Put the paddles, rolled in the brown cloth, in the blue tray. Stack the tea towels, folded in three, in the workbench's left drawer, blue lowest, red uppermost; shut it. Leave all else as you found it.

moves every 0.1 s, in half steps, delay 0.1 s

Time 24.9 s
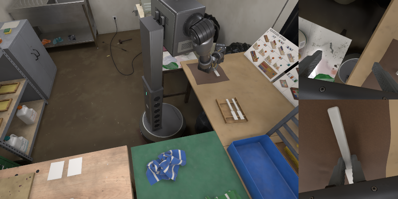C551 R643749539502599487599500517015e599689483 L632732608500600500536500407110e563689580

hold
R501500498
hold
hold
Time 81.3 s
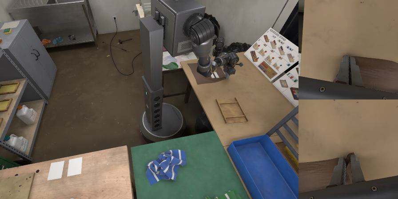C551 R666753516511599502519500402013e597692476 L656752571510599502518500402002e576682577

R500506500499500502494
hold
hold
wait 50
R489496496501500496500 L492492499501500498500
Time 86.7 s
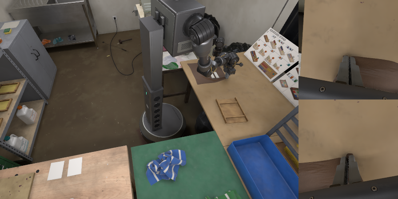C551 R666753516510600502519500402005e597692477 L656752571510599502518500402002e576682577

R477484493502500494500 L483484500501500496500
R471472491500500494495 L477480499502500494500
R469470490500500494500 L475478497501500492500
R471474493501500492500 L472480495501500492500
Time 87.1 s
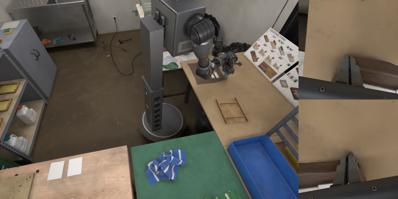C551 R663750515513599503519500402004e594695471 L654749571513599503518500402002e570686577

R470480495503500493500 L469482497503500493500
R468480494501500492500 L467482498503500493500
R466482493501500492500 L467482498501500492500
R465486495502500490500 L465486497502500490500
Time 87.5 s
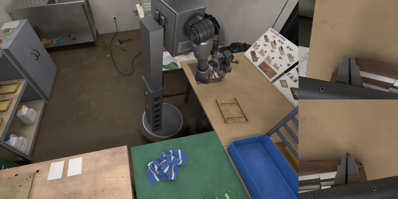C551 R656745514519598504519500402002e591697462 L647745570519598504518500402002e560692576

R465492495502500490500 L465492497502500490500
R465494495502500490500 L465494497502500490500
R465494495502500490500 L465494497502500490500
R466498493501502492500 L465498495503500493500
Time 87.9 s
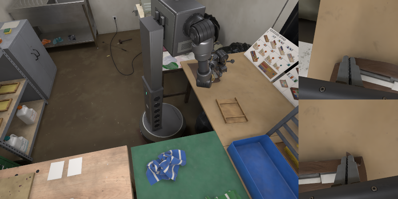C551 R647742513528596506519501402002e591698449 L638742569528596505518500402002e546697578

R466502493501500492500 L465504497503500493500
R465504495501500492500 L465506497501500492500
R465504495500500494500 L465506497501500492500
R468508494500500494500 L467508498502500494500
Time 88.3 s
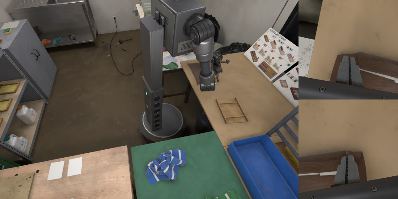C551 R640743512533594507519501402002e594697442 L632742568533594506518500402002e539699582

R472512494 L471512497502500494500
R474512494501500496500 L473514498
R475510497500500494500 L475512499500500496500
R486508499 L485508500
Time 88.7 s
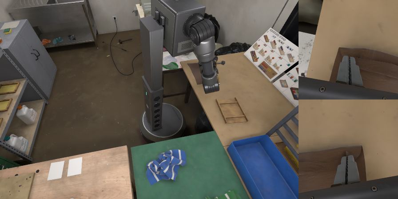C551 R633745511537592508519501402002e599694437 L624745567537593507518500402002e530699590

hold
hold
hold
hold
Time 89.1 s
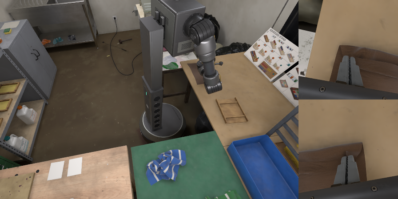C551 R631746511538592508519500402002e600694437 L623745567538592507518500402002e529699590

R501500498500500500500
hold
R491508496498500506500 L497508501500500504500
R481516493498500510500 L493518502501500509500
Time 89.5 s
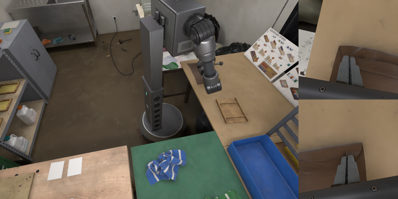C551 R632746511538592508519501402002e599694437 L623745567538592507518500402002e529699590

R482518491 L495520502499500508500
R490516494 L497518503
R496516494 L499516504e506496517
R498516495497500501500 L500514506e506494522
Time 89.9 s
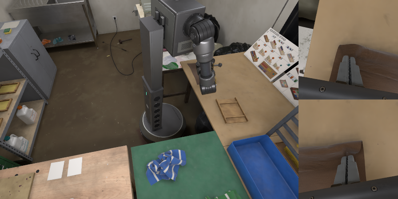C551 R628749510534594508519501402002e591697437 L622749567534594505517499402002e530699587

R500512496 L502510507e503496510
L498506506502498501500e500498504
R502502494498502499500
R502502494 L500500504
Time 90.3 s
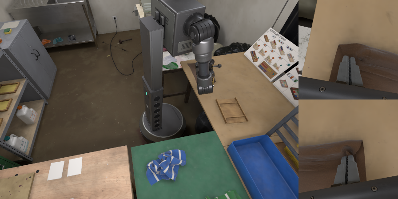C551 R628751510534594508519501402002e588698437 L622751567534594506518500402002e530699589

hold
hold
hold
hold
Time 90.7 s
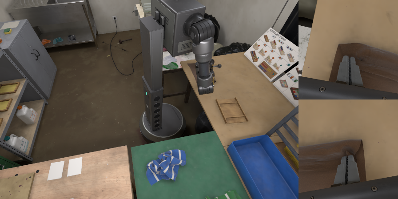C551 R628751510534594507519501402002e588698437 L622751567534594506518500402002e530699589

hold
hold
hold
hold
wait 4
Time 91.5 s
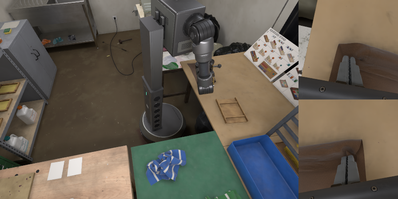C551 R628751509534594507519501402002e588698437 L622751567534594506518500402002e530699589

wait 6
R502502490498500499518
R503502486
R503502486
R501498496500500500509
R498484499
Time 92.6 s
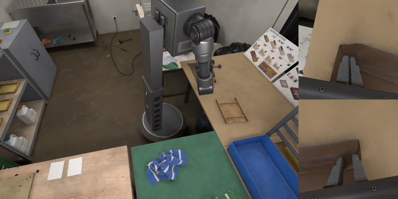C551 R628751507534594507519501402023e588698436 L622751568534594507518501402002e531699590

R494468500500500500503
R493462497
R493466497499498502505
R497478503497486503500e523492502
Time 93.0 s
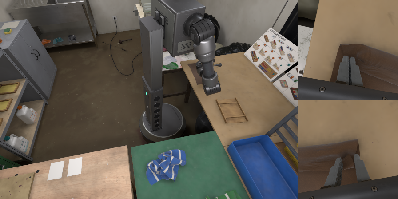C551 R627745507534594507519501402030e602692433 L622751568534594507518500402002e531699590

R498492510494472504505
R499498514494466504500
R500500515494464504504
R503500514494464504500
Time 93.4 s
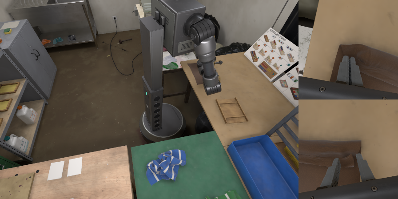C551 R626743509530595510535498406036e596695434 L622751568534594507518500402002e531699590

R504502512494464504505
R504502512494466504500
R503500514494464504505
R502500511495464502500
